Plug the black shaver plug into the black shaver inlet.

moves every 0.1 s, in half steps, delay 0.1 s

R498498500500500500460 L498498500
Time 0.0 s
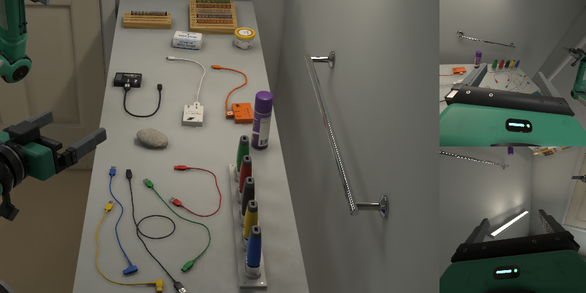C537 R448663475555507583417513554110e372737411 L415680629580507441443480420110e354763689

R501508514500500500460
R503524536500500500460
R508546562498498500460
R511562582494496502464
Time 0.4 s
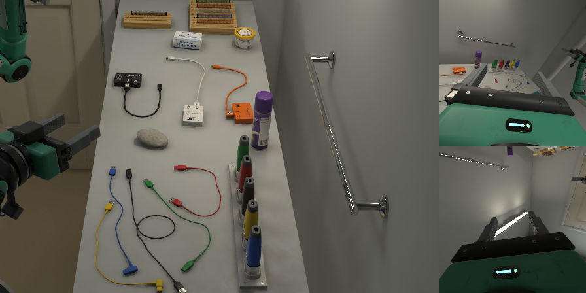C537 R449668482555508583417513554049e373740412 L415680629580507441443480420110e354763689

R512574594490492504500 L496500502
R512576596486490505500
R512578594484488505500
R512578594484486507500e536522539 L498498500
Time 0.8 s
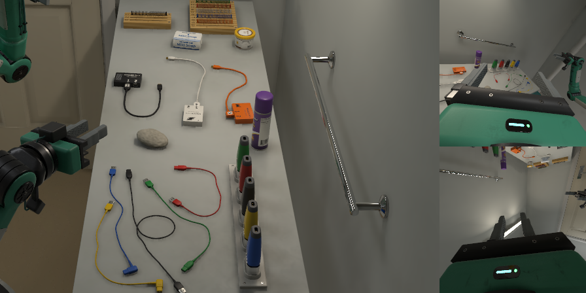C537 R452684502549517586413515546034e377745418 L415680629580507441443480420110e354763689

R510580592482486507500e540520544
R510580592480484507500
R507580590480484507500
R507582588480484509500
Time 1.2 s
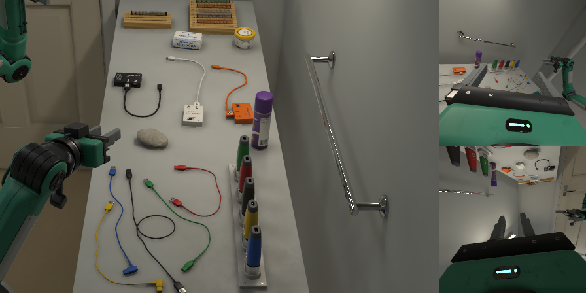C537 R454701522537531587407516534034e385748427 L415680629580507441443480420110e354763689

R507584588480482509500
R507586588480480509500
R507586586478480507500
R505588582476478509500
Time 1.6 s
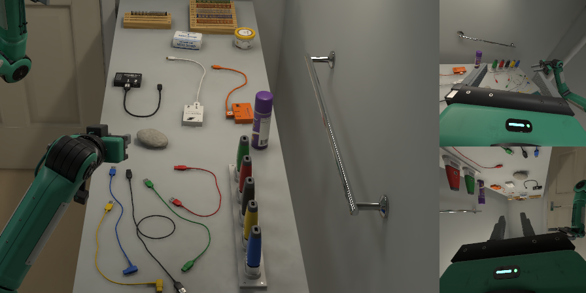C537 R456719540523546586403514518034e393750438 L415680629580507441443480420110e354763689

R503590580476478509500
R501590578476476511500
R501594574474472511500
R499596568472470513500
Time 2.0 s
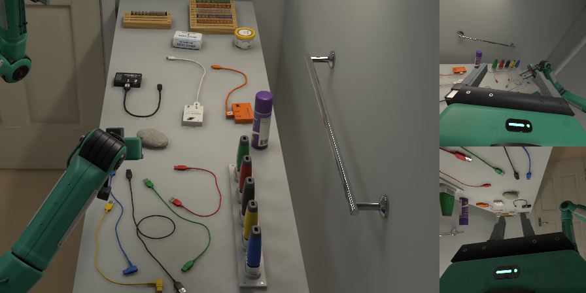C537 R457742559500563577400507495034e402751452 L415680629580507441443480420110e354763689

R496596560474474511500
R496588550480480509500e521508565
R497574536488488504500
R497556524
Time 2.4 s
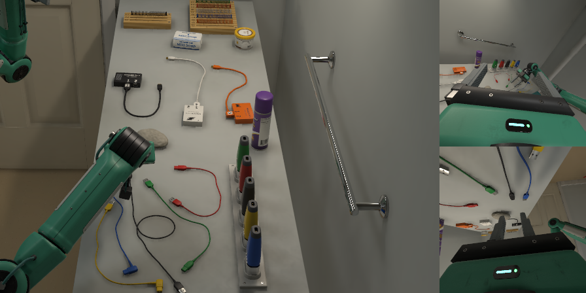C537 R456758568487572569402500482034e406752464 L415680629580507441443480420110e354763689

R496536512
R496514504500500500500
hold
hold
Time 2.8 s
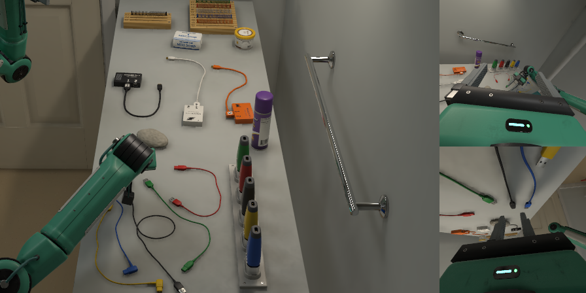C537 R456763570487572568402500481034e406754466 L415680629580507441443480420110e354763689

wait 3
R498496494
hold
R498496496
hold
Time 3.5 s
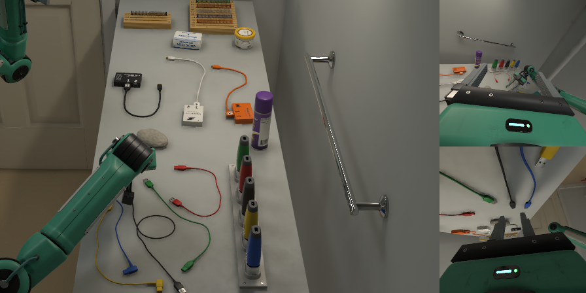C537 R456762570487572568402500481034e406753465 L415680629580507441443480420110e354763688

hold
R496506504
R494516510
R491526516
R491530520
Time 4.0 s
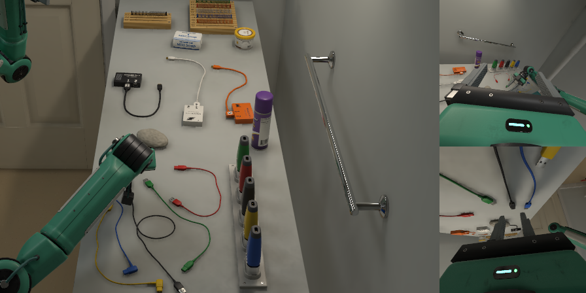C537 R455765571487572568402500481034e405755466 L415680629580507441443480420110e354763688

R493530514
R496526504
R498520498
R498514498
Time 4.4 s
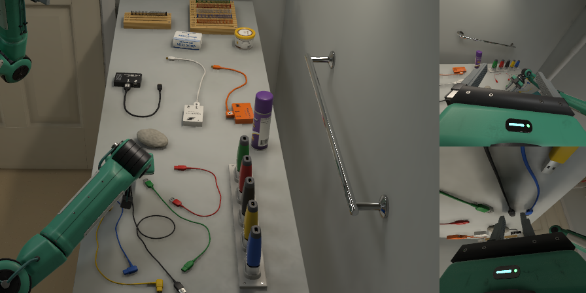C537 R454771574487572568402500481034e404757467 L415680629580507441443480420110e354763688

R498506498
hold
hold
R498502498500500500466
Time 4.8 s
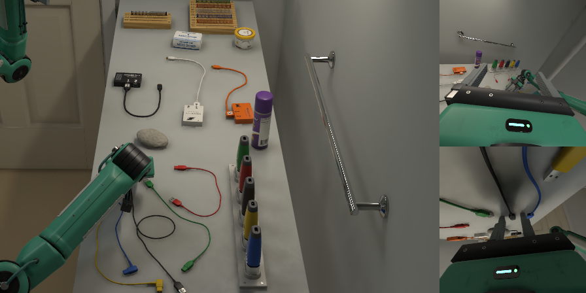C537 R454772574487572568402500481034e404758467 L415680629580507441443480420110e354763688

hold
hold
hold
hold
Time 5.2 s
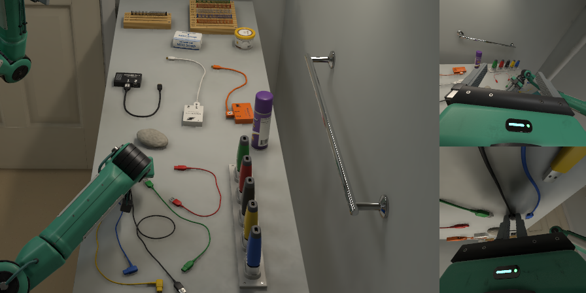C537 R454772574487572568402500481014e404758467 L415680629580507441443480420110e354763688

hold
R500482498
R504458496500500498500
R510428490502498490500
R517412483503494482500
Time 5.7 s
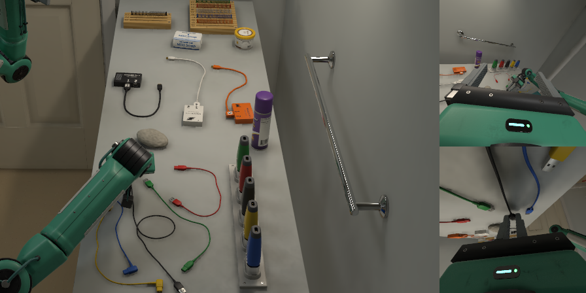C537 R456765573489572568402503481014e406754467 L415680629580507441443480420110e354763688

R527412477503490468500
R535420471502488454500
R541428466500488446500e507472478
R545434464498486446500
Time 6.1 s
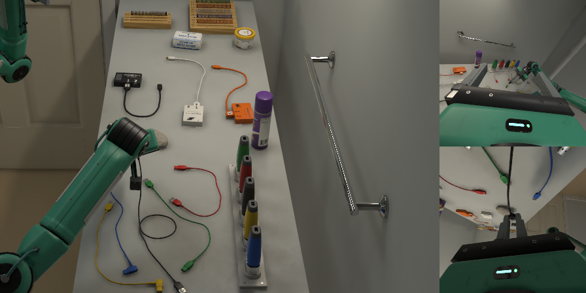C537 R463748568505572569409532473014e408747462 L415680629580507441443480420110e354763688

R549440464492486446500
R553444462488488446500
R556446458484488449500
R558452456480488451500
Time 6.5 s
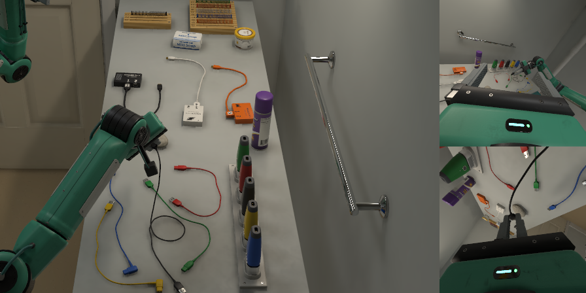C537 R476735559528571564433563460014e410739457 L415680629580507441443480420110e354763688

R560456456474488451500
R560460456472488453500
R562464456468488455500
R564468455464488457500
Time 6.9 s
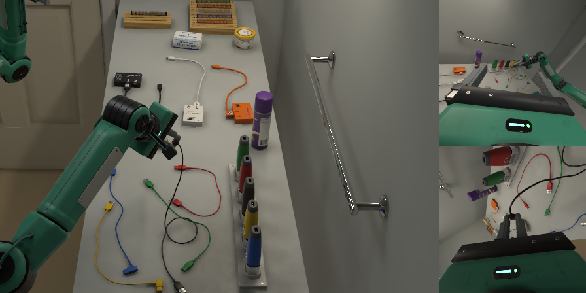C537 R488728552544571555458570443014e412730454 L415680629580507441443480420110e354763688

R562472458462488461500
R562474458461488465500
R560480460457488468500
R559486464453488470500
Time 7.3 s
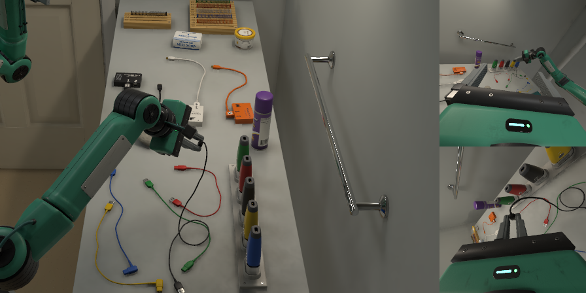C537 R503723542560571537484556418014e414720455 L415680629580507441443480420110e354763688

R557490468451490474500
R555494472451490478500
R553498476449488482500
R551504478449488484500
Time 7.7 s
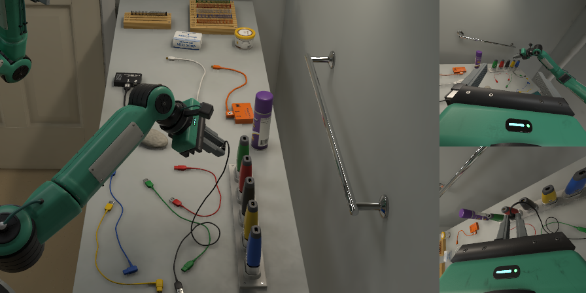C537 R514723538568571519498528404014e417711460 L415680629580507441443480420110e354763689

R549510480454490490500e516478545
R547516484462494493500
R538520489476496497500
R528520493490498498500
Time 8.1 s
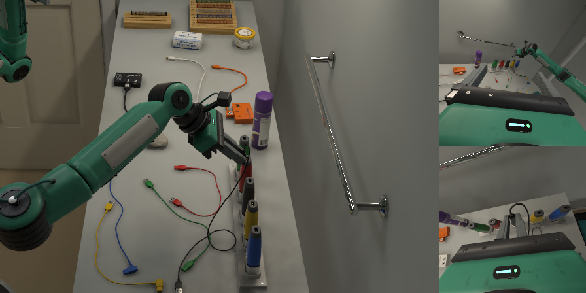C537 R524726535571570504504501400014e420708468 L415680629580507441443480420110e354763689

R516514493
hold
hold
hold
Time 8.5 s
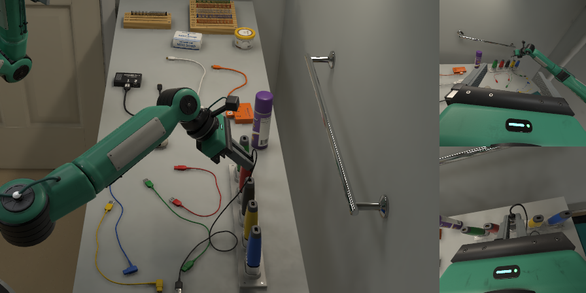C537 R527728534572570503504500400014e420708469 L415680629580507441443480420110e354763689

hold
hold
hold
R496498500
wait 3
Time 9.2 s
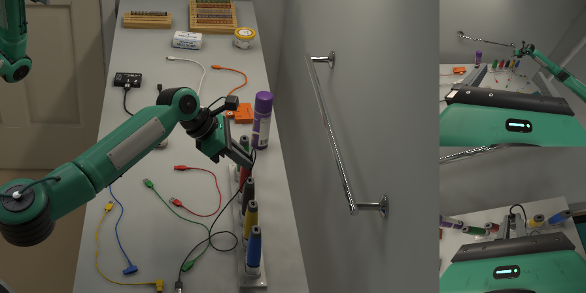C537 R527728535572570503504500400014e420708469 L415680629580507441443480420110e354763689

R500512504498500498500
R502526510496498496500
R502532508
R500528500
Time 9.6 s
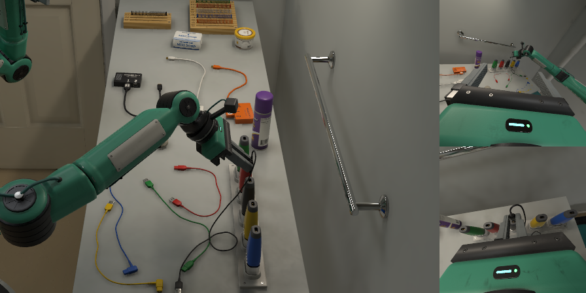C537 R527733536573569503505498400014e420710470 L415680629580507441443480420110e354763689

R498520496
R496514496
hold
hold
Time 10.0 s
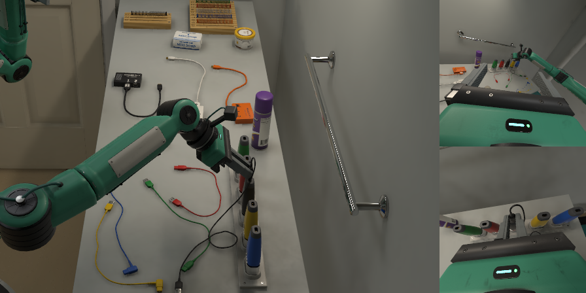C537 R527737536573569503505498400014e420712470 L415680629580507441443480420110e354763689

R498498498
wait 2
R498500498
R498502498500502502500
R498506498
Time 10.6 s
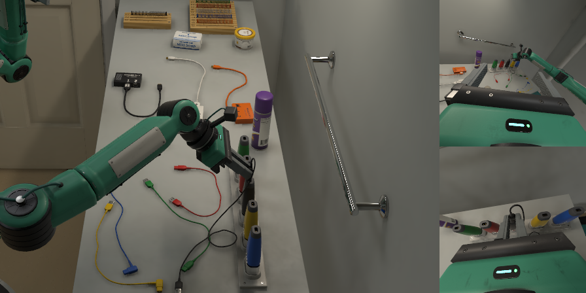C537 R527737536573569503505498400014e420712470 L415680629580507441443480420110e354763689

R498506498
R498510498
R498514498500500502500
R498518498
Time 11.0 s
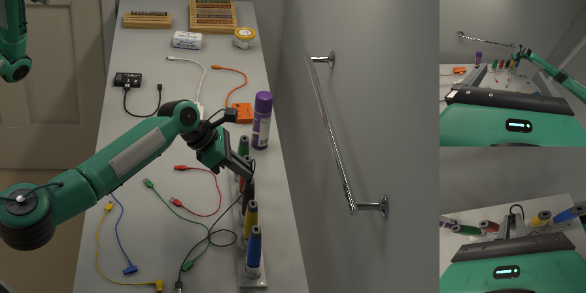C537 R527738536573569502504498400014e420712471 L414680629580507441443480420110e354763689

R498520498500500504500
R498522498
R500524498
R500524498500500506500
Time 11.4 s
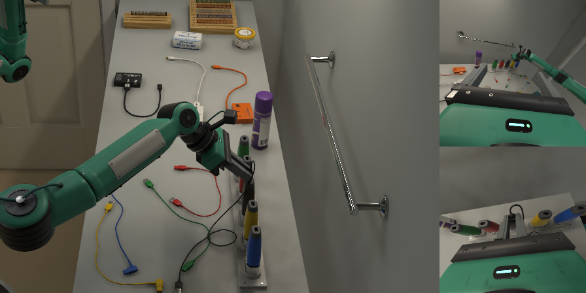C537 R527739536573568502504499400014e420713471 L414680629580507441443480420110e354763689

hold
hold
hold
R498506498500500502500
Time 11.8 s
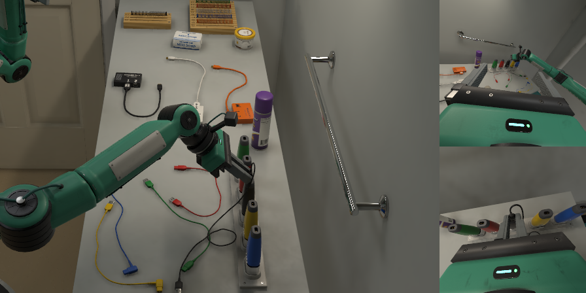C537 R527740536572569502504499400014e420713471 L414680629580507441443480420110e354763689

R498500498500500500500
R498498498
R498496498
hold
hold
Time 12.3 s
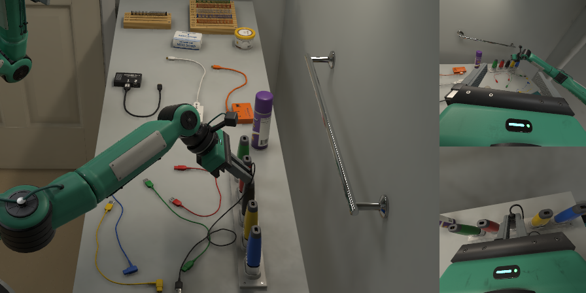C537 R527740536572569502505499400014e420713471 L415680629580507441443480420110e354763689

hold
R498498498500500498520
R496498498
R490492498
R482484497
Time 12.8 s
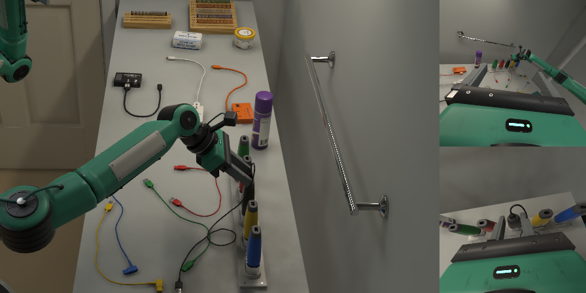C537 R527740536572569502505499400034e420713470 L415680629580507441443480420110e354763689

R472472497
R464462497
R456452498e495492480
R450444498
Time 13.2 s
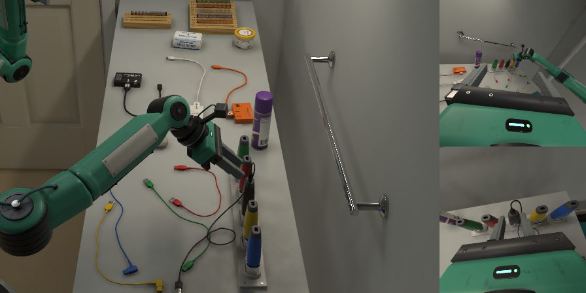C537 R520732536573569502505498400034e419711465 L415680629580507441443480420110e354763689

R444438498
R446434496
R454444498
R468458497
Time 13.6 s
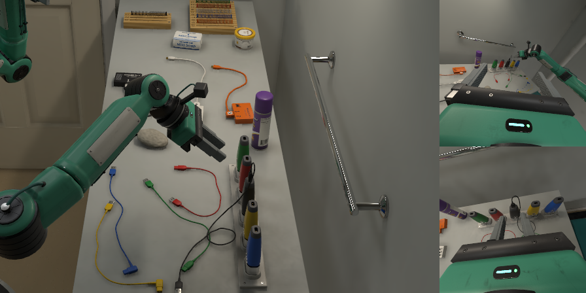C537 R508719536573569502505499400034e417706460 L415680629580507441443480420110e354763689

R482478499
hold
hold
hold
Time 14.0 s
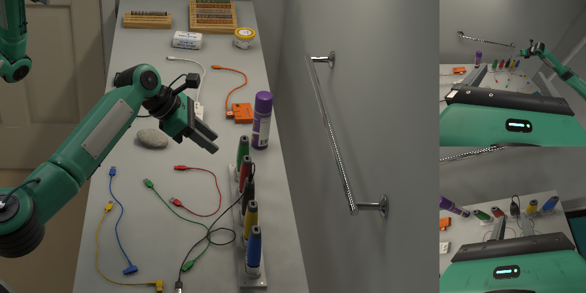C537 R507717536572569502505498400034e417705459 L415680629580507441443480420110e354763689

hold
hold
hold
hold
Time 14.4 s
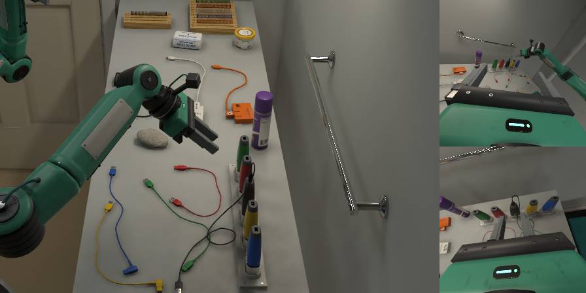C537 R507717536572569502505498400034e417705459 L415680629580507441443480420110e354763689

hold
hold
hold
hold
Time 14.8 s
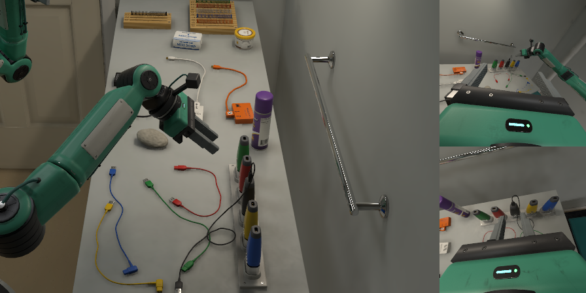C537 R507717536572569502505498400034e417705459 L415680629580507441443480420110e354763689

done
